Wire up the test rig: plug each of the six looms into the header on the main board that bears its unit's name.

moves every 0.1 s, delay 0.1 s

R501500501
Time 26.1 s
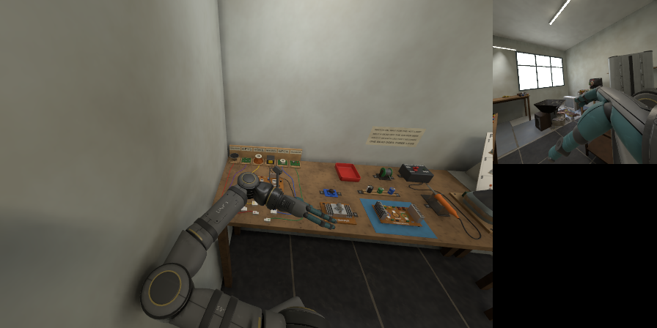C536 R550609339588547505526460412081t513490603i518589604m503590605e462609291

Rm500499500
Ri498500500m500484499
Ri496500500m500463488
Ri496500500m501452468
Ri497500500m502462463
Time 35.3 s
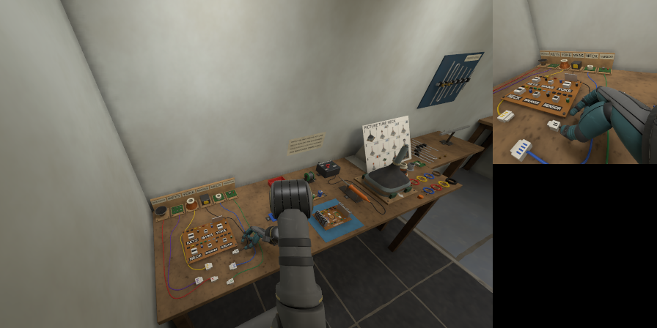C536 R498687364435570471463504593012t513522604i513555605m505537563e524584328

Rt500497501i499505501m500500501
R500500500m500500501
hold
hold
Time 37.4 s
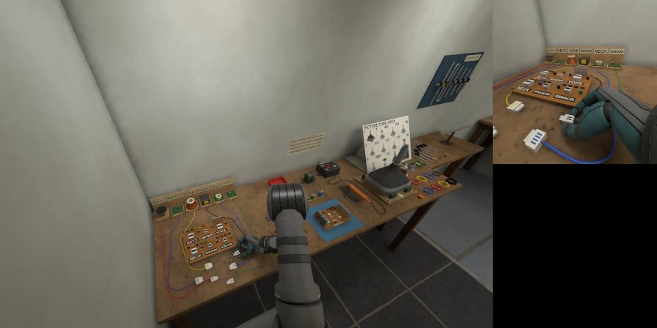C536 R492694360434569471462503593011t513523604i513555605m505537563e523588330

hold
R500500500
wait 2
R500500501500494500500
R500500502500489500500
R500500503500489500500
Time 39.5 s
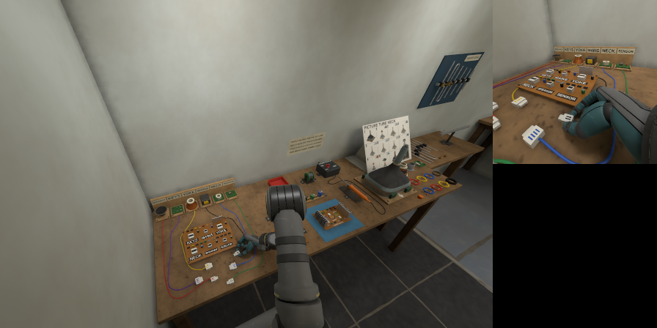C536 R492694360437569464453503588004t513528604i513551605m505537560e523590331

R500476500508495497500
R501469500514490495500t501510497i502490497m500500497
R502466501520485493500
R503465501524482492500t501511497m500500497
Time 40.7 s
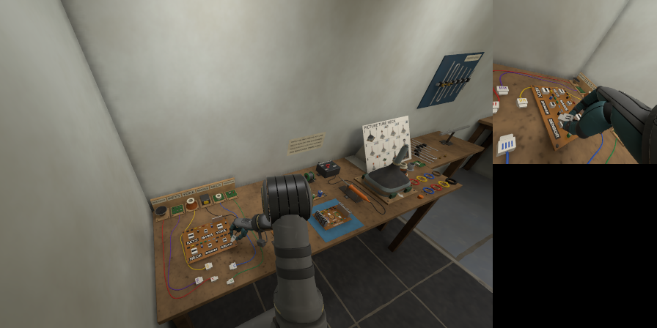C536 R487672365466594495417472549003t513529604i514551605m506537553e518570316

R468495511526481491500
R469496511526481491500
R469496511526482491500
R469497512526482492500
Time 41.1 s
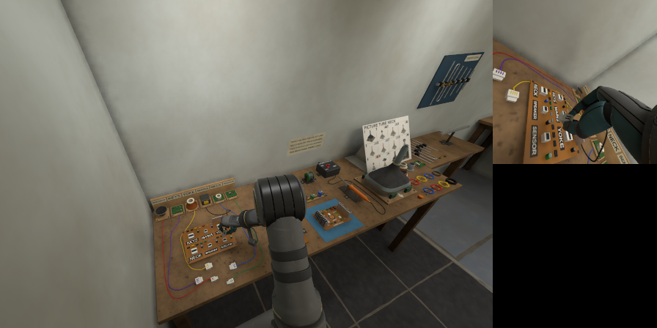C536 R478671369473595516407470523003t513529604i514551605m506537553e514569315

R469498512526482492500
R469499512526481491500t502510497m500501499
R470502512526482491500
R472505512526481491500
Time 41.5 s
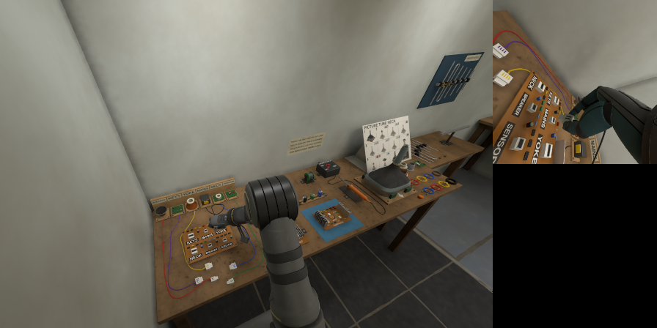C536 R468670374477590538403477496003t513529604i514551605m506537553e510570314

R474510513526482492500
R477516513526481491500
R481523512522485493500
R486531510515490495500
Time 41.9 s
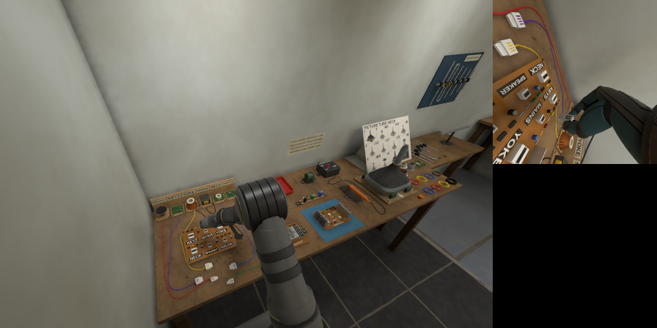C536 R459672378475578557405491471004t514528604i514551605m506538552e506573316

R491531507
R496522504503498499500
R499511502
hold
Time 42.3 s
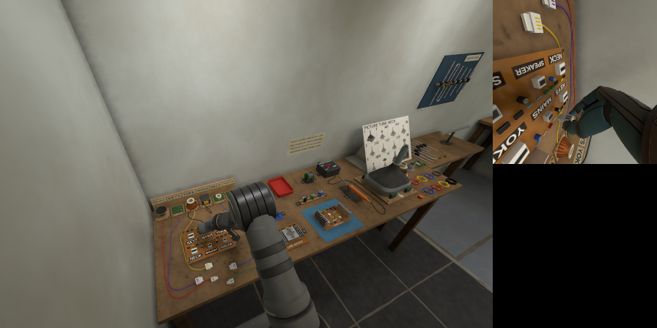C536 R455681381473572564407500462004t514528604i514551605m506538552e503580321

hold
hold
hold
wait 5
R501505503502497504500
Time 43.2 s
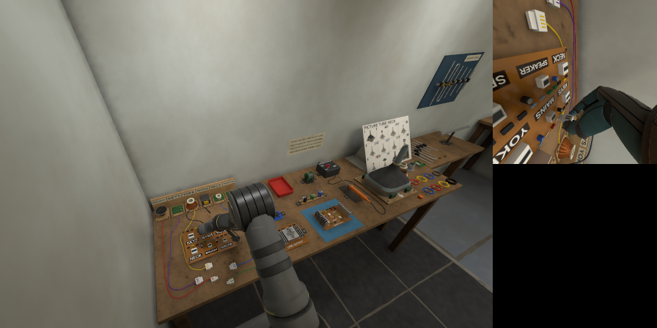C536 R455682381473571565408500462004t514528604i514551605m506538552e502581322

R500510505504495507500
R501512505504495507500
R500509504503497505500
R500505501
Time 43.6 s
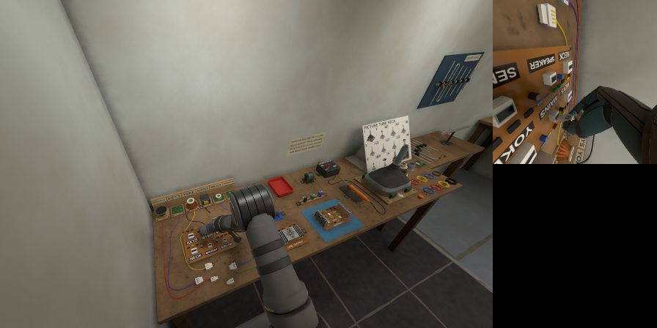C536 R455685382466568566409496458004t514528604i514551605m506538552e503585324

R500503500500500500500
R500501500493500497500
R499500501486500494500
R499499503481500492500
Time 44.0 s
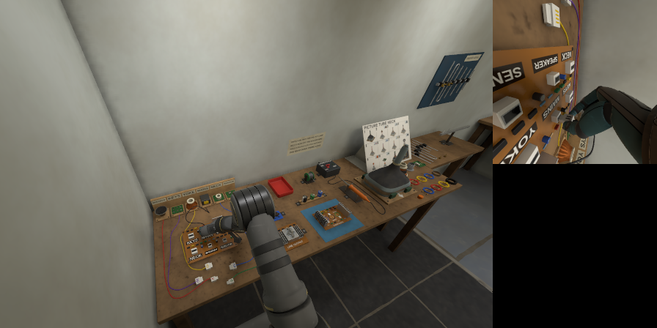C536 R455685383466569564410495457004t513529604i514551605m506538552e503586325

R499498503478500491500
R499499503477500491500
R499499503477500490500
R499499503477500490500
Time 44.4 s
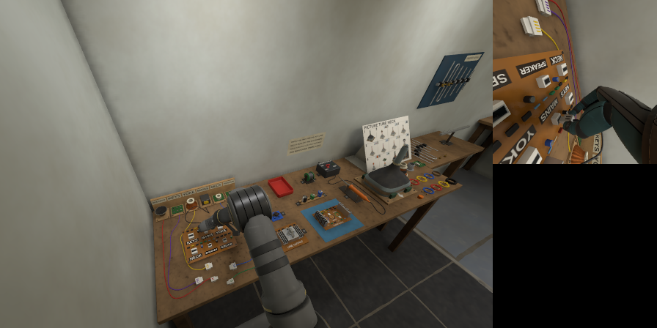C536 R455685383473584546409493458004t513528604i514551605m506538552e501586325

R500499503477500490500
R500499503477500490500t503510497
R500500502478500490500t501511496i501489496
R500501502484500493500
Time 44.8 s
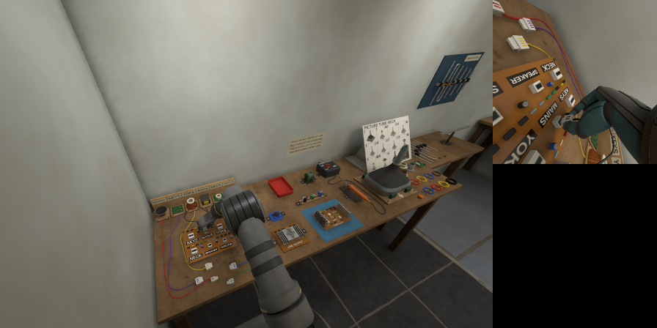C536 R455685383482595524409493460004t513528604i514551605m506538552e498591326

R501503501
hold
R501502500499500499500
hold
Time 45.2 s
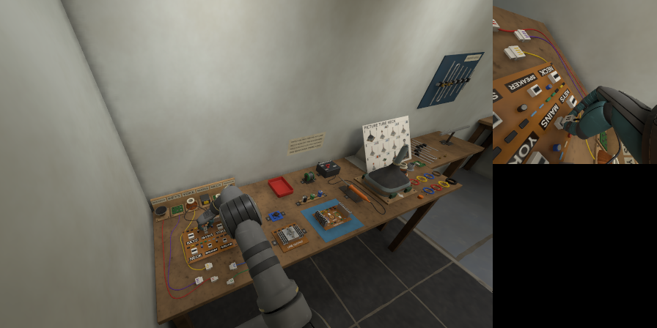C536 R455685383486598513408493461004t512528604i513551605m506538552e496596327

hold
hold
hold
R500504498506503502500t502514495i502486495m500500501
R501505497510505502500t503523491i504478491
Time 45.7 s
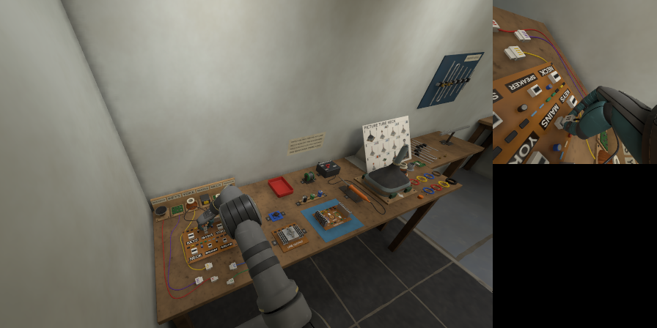C536 R455685383487598513408493461004t512529604i513551605m506538552e496596327

R500506497505505500500t504527488i505474487
R499505500496503497500t505527487
R498505504487501494500t505527487i505473486
R498506505485500494500
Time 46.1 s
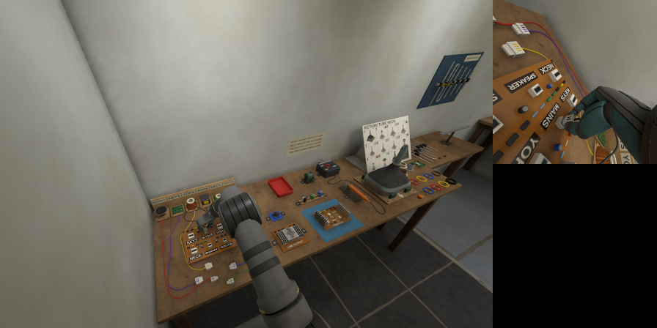C536 R455686383488598518407495465002t511530604i514550605m506538553e496593326

R499507502493500497500
R501507499504500501500
R502508496512500505500
R503509495514500505500
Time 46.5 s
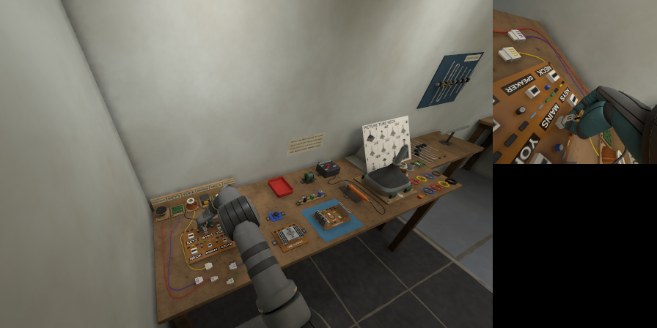C536 R454686384490599512406495465002t511530603i514551605m506538553e495598327

R502509498506500502500
R501509502496500498500
R499508505488500495500
R499508505485500494500
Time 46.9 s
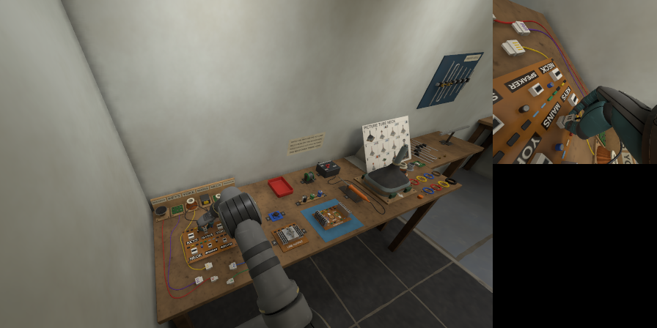C536 R455687383488598518406495465002t511530603i514551605m506538553e496594326

R500508503493500497500
R501507499502500501500
R501507498507500502500
hold
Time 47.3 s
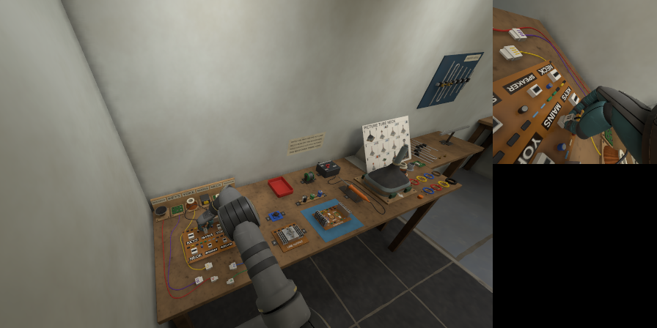C536 R455687384490599511406495466002t512530603i514551605m506538553e495598328

hold
hold
hold
hold
R500502500
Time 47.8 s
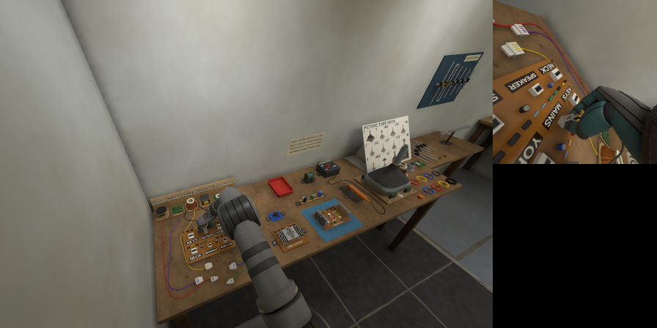C536 R455688383489598515406495465002t511530603i514551605m506538553e495596327

R500499500
R500498500
R500497500
hold
hold
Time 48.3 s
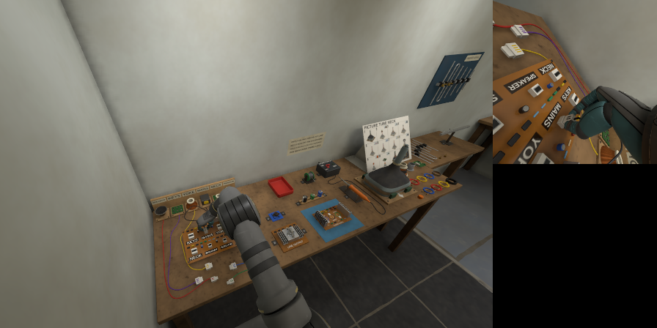C536 R455687383490598515406495465002t511530604i514551605m506538553e495595326

hold
R500499500t504524489i504475488
R500500500t503510496i502488495m500500502
Rt501494500i499504499m500499505
Rt501488501i499510500m500499505
Rt501488501i499511501m500499505
R501499498i499509501m499500504
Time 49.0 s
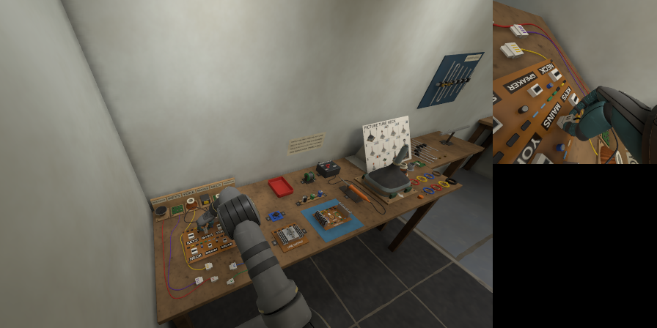C536 R455687383490598515406495465008t512525604i513554604m506537557e495595326

R504491492501501500500t500497500i500503500m499500507
R506482485503503501500m499500507
R507478482508507502500i500499500
R507481481513512503500m501500500
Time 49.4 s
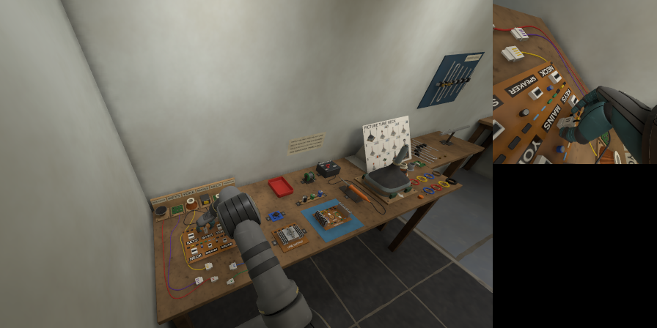C536 R455685381490598516406495466019t513517604i513562605m505536564e496592325

R507485482516516504500m501500497
R507487482516518504500
R507488481516519504500
R506490480515520505500
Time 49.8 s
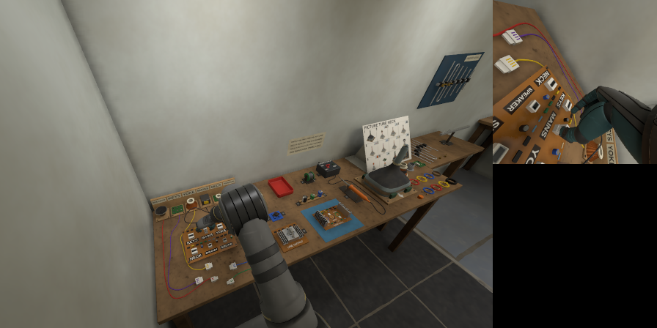C536 R457679376489594532402495480019t513518604i513561605m506536563e499578317

R504492478514521505500
R503494476513522505500
R501496475512523505500
R500498475511523505500
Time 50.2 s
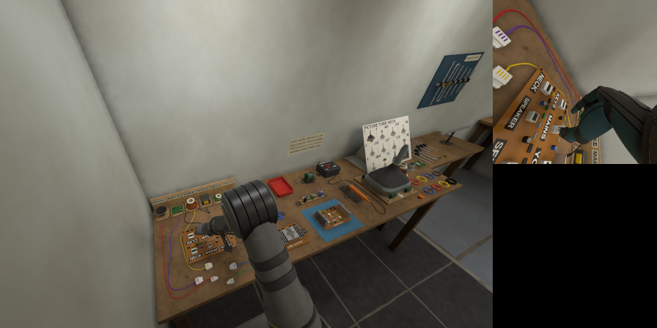C536 R458676370493587549400491501019t513518604i513561605m506536562e501570310

R498499475509524505500
R497500476508525505500
R496501475506526504500
R495502475505526503500
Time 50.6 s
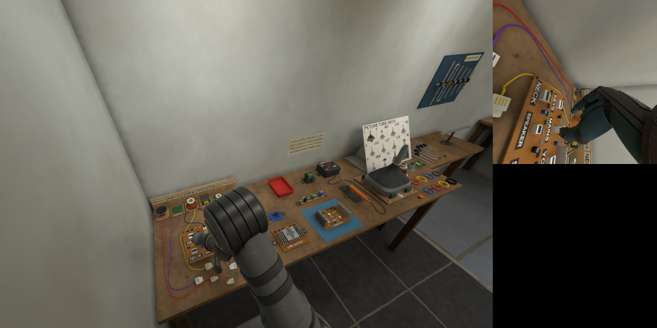C536 R458675362502581558404484525019t513518604i513561605m506536562e494568302

R495502474502527502500
R494502474501527502500
R495503474498527501500
R495505475497526500500
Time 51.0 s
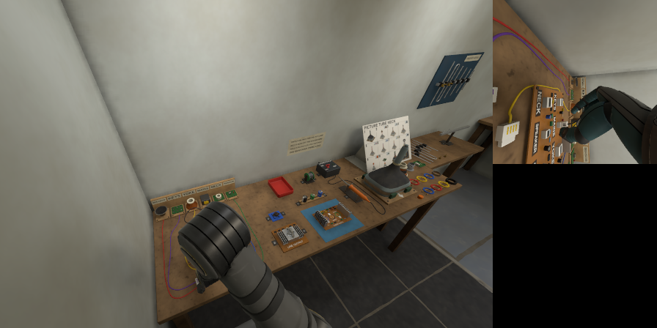C536 R456676354516579559416480550019t513518604i513561605m506536562e487568294

R496508477495526498500
R497512480493526497500
R499516485491525495500
R501519491491524494500
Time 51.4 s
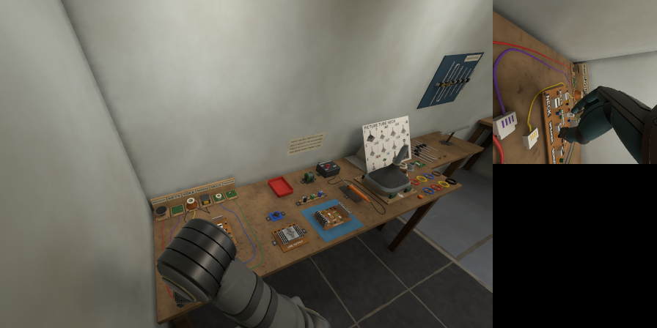C536 R455678346532581549433483572019t513518604i513561605m506536562e482570287

R503522496490522493500
R503523500491519493500
R503517502493514495500
R503510502
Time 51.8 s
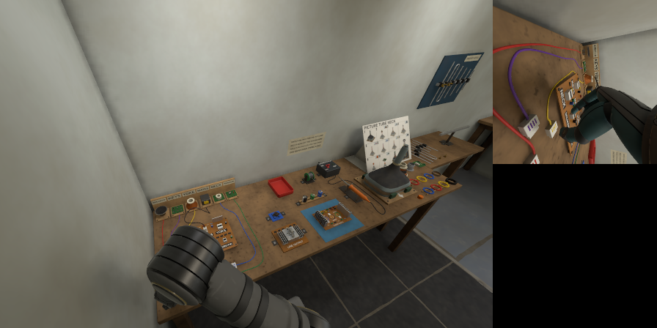C536 R456685343548582531452495587019t513518604i513561605m506536562e477575289

hold
R502501501499501500500
hold
hold
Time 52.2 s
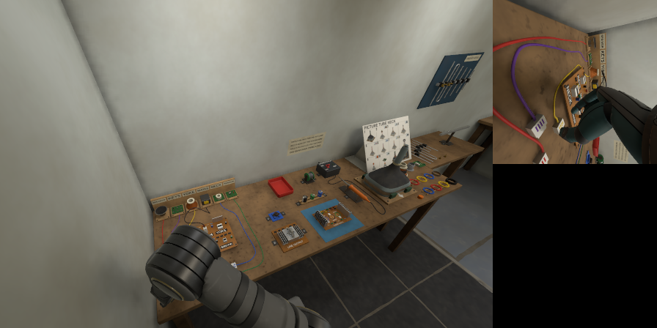C536 R457687343552582525458500591019t513518604i513561605m506536562e476577291

hold
R507505504
R513511507
R515517508500501500500
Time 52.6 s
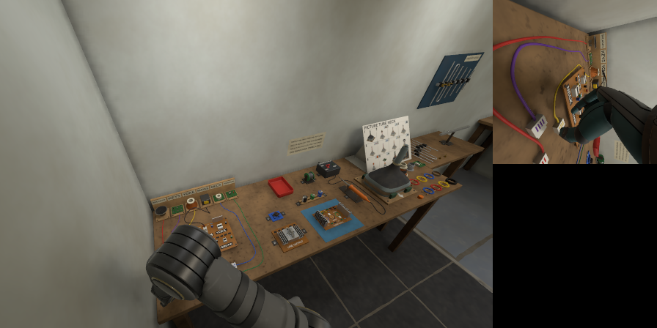C536 R457688344552582524458500591019t513518604i513561605m506536562e476578291

R512519507
R506515504
Re494507499
hold
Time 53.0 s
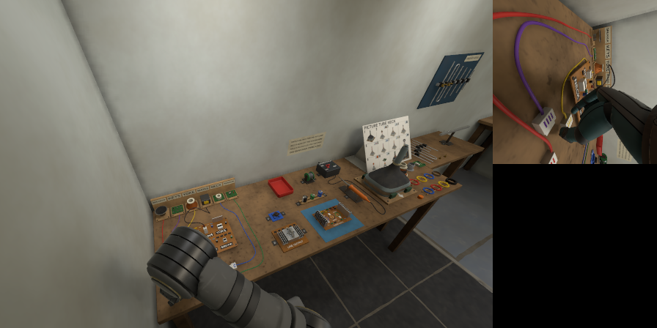C536 R461694345552582524459500591019t513518604i513561605m506536562e474581292

R501500500
hold
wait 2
Rt500502500i500497500
Rt500505500i500495500
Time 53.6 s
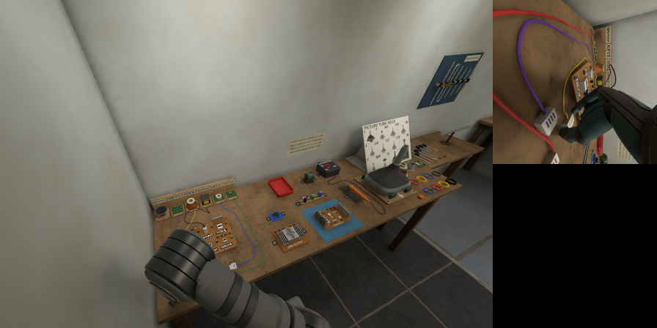C536 R461694345552582524458500591019t513518604i513561605m506536562e473582292

Ri500495500
Rt500504500i500495500
Rt500504500i500494500
Rt500504500i500494500
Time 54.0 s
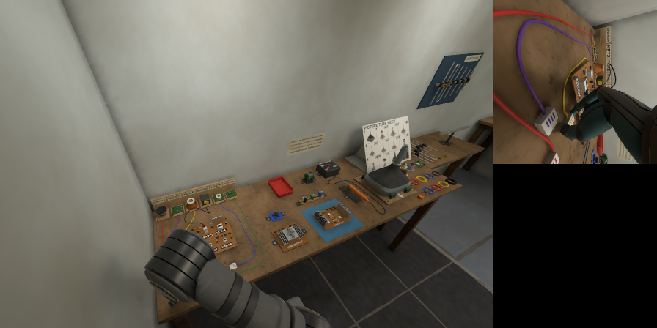C536 R461694345552582524458500591012t513522604i513556606m506536562e473582292

Rt500504499i501495498
Rt501510497i502490496m500500498
R500499501500501501500t501515495i502486494m500500497
R498495500503504506500i502487496
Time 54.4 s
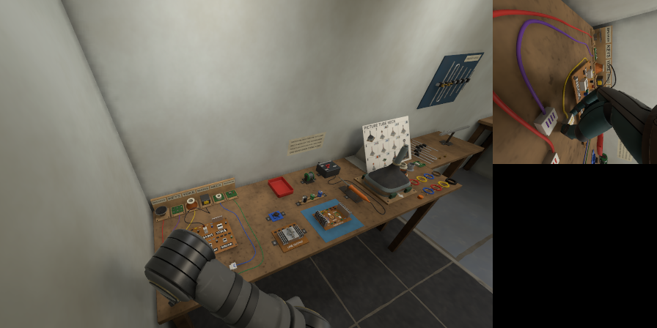C536 R461694345552582524458500591010t513523604i513554605m506536561e473582292

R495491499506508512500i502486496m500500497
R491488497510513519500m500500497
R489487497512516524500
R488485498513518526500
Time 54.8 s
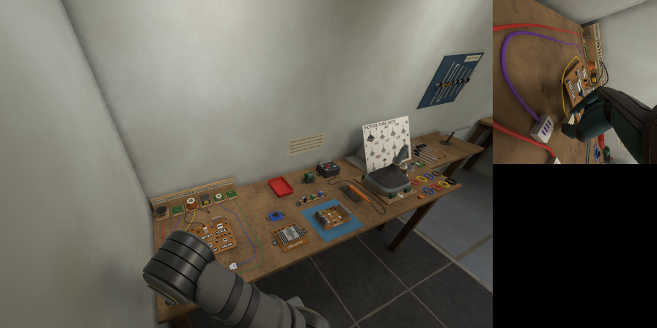C536 R459692345543587525468489594009t513524604i513554605m506536558e474581290

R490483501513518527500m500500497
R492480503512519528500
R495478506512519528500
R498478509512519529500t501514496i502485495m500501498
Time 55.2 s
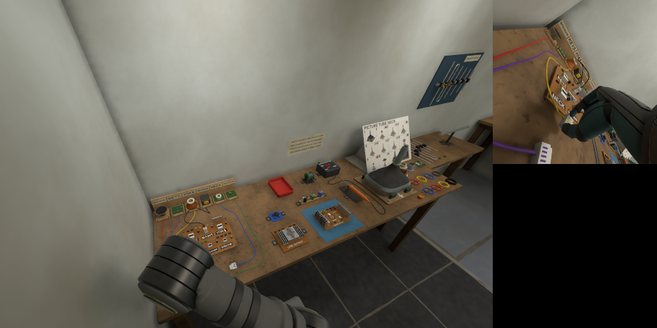C536 R455687345522592531493470595000t513530602i514546603m506536555e474579287

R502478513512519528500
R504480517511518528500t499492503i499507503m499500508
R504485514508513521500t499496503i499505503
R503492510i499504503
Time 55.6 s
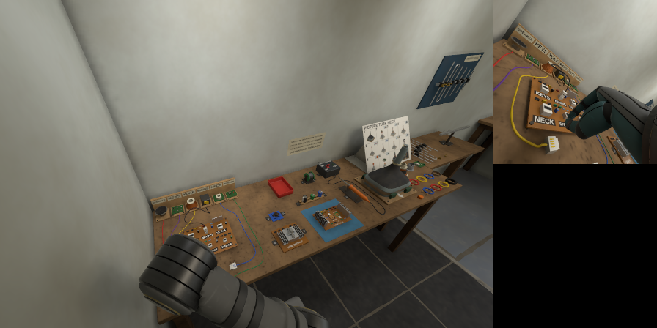C536 R454680349501591541523460589000t513532602i514545603m505536557e475577286

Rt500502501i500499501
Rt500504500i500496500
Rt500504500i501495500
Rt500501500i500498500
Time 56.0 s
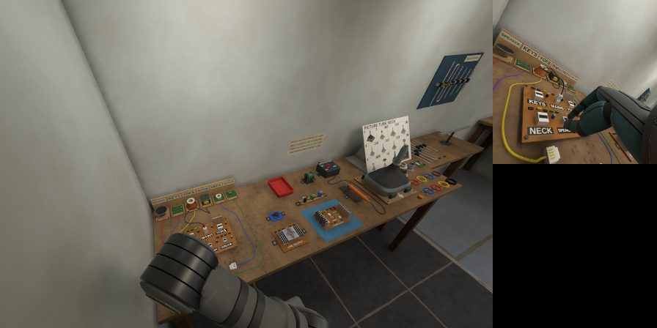C536 R454678351496590543530460587000t513532604i514546605m505537562e476576286

R503501498499505505500t500492500i499509500
R506504494498512513500t500486500i499516499
R509507491498518519500t500485500i499517500
R511509489497521523500
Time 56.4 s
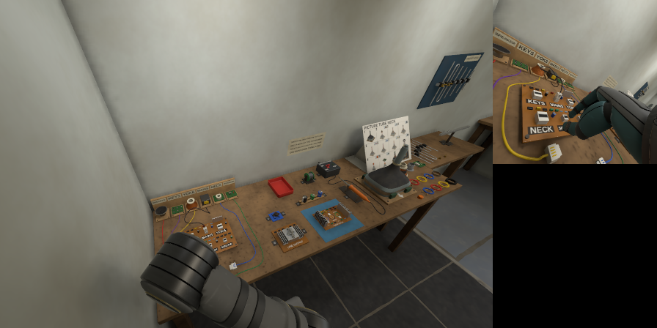C536 R455679350493590543538463585008t513524604i513554605m505537562e476576286

R511510489497522524500
R510511489497522524500
R510512490497523524500
R510513491497523524500
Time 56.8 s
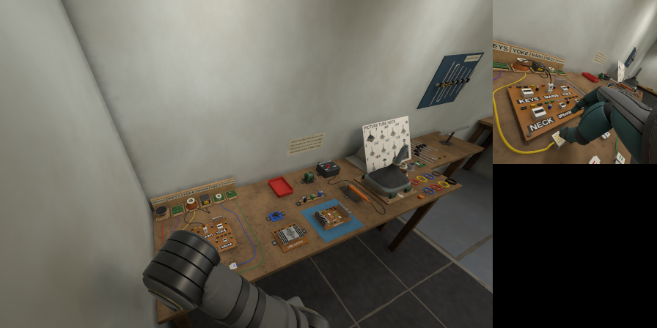C536 R458682346480588544565479573020t513517604i513562606m505537562e476576287

R509514491497522523500
R509514491497521522500
R507511493497516517500
R504507496498510511500
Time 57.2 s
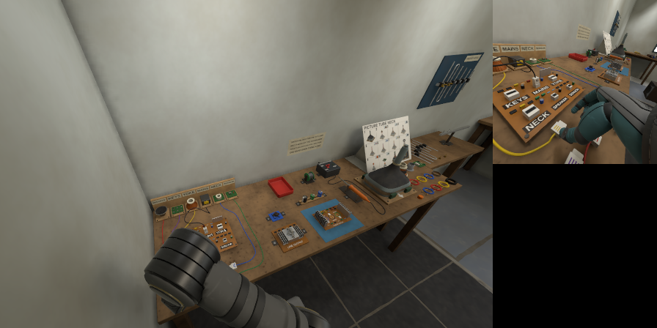C536 R460687343469582547583500555020t513517604i513562606m505537562e476576288

R502503499499505505500
hold
hold
hold
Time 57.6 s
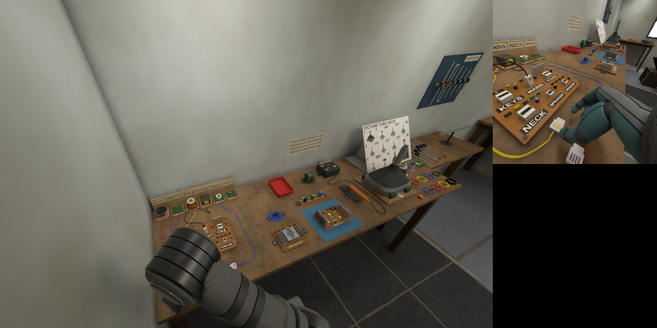C536 R460688343466581549587506550020t513517604i513562606m505537562e476577289

hold
R499498501498492493500t500501500i500498500
R496497502496485486500t500506499i500494499m500500499
R494496502494479479500t500502500i500498500m501500500
R493496503494477477500t500505499i500495499
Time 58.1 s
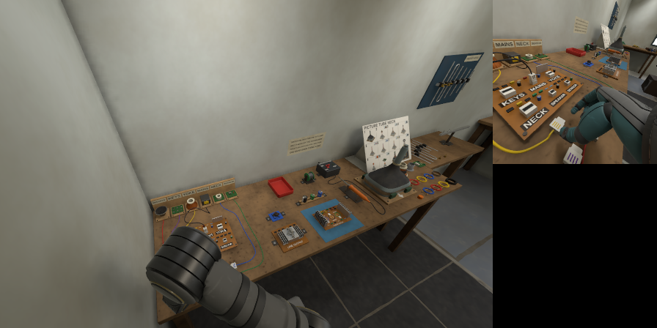C536 R460688343469584544582500557016t513519604i513559605m505537562e477576289

R493496503494476476500t500499500i500501500m500500501
R493496503494475476500
R493497503494475476500t500498501
R493498502494476476500
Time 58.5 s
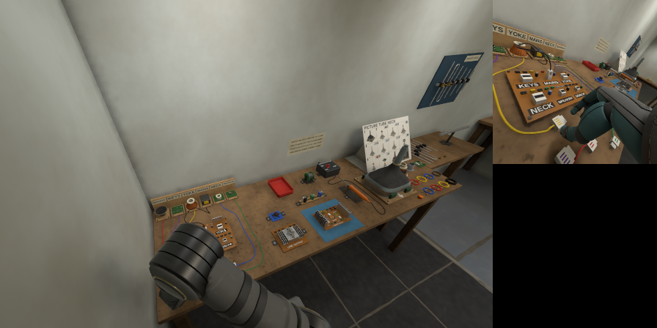C536 R458687343483593531562486577016t513520604i513559605m505537562e478576290

R493499502494476476500
R492499502494476476500
R492499502493476476500
R492499502493476476500
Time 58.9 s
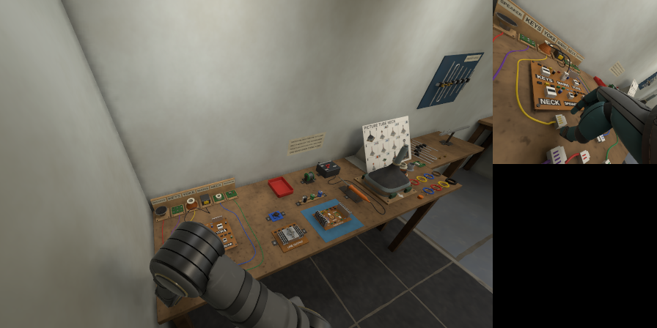C536 R456687343501597523535478591017t513519605i513559605m505537563e478576291

R492500502493476477500
R492501502494475477500e497503500
R492501501494475477500
R492502501494475476500
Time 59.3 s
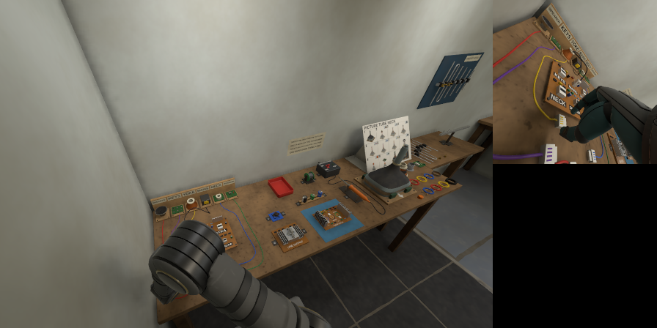C536 R454687344521596519504480598017t513519605i513559605m505537563e478577292

R492502500494476476500
R492503501494476476500
R492503501494477477500
R493503501494478478500
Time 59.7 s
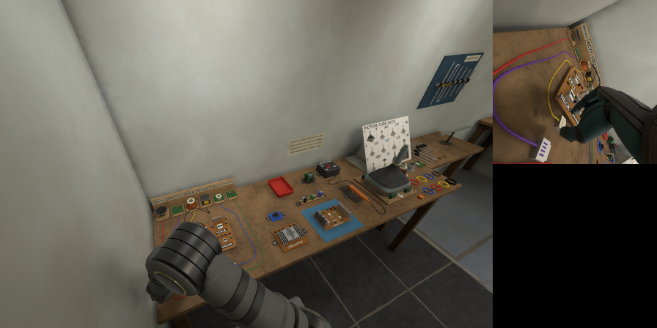C536 R452687344541589521474490596017t513519605i513559605m505537563e476578293

R495502500496484484500
R498501500497490491500
hold
R500500501
